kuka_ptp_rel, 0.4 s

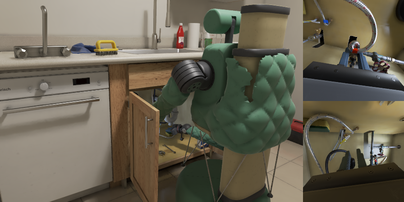R joints -6 9 -15 103 4 -23 -9, 723 -130 119, 92 24 -32, -32 93 -20, 20. L joints 41 4 -23 66 22 -99 20, 926 87 196, 2 -8 -100, 1 100 -8, 25. Torso joints 283. Base. Camera -733 950 906, 82 -51 -28, -52 -85 1

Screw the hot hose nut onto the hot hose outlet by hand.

L: PTP_REL {A1 -3.08, A2 -1.61, A3 14.62, A4 -2.68, A5 20.13, A6 4.46, A7 -10.48}
L: GRIP(9.0)
SET_base({forward 0.1, left -0.2, turn_left -0.06})
